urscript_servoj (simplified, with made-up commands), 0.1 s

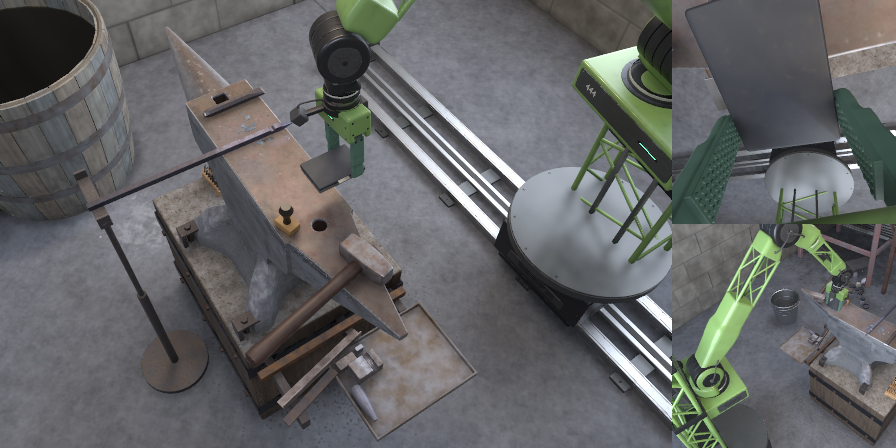R joints 1 38 105 11 39 -21, 828 12 890, -2 12 -99, 20 -97 -12, 71. Torso joints 570. Camera 1125 718 1736, -22 -55 -81, -93 36 1
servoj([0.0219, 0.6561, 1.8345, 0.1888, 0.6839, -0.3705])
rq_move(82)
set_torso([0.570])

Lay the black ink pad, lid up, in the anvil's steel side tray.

servoj([-0.0300, 0.6142, 1.9269, 0.2092, 0.6332, -0.3415])
rq_move(104)
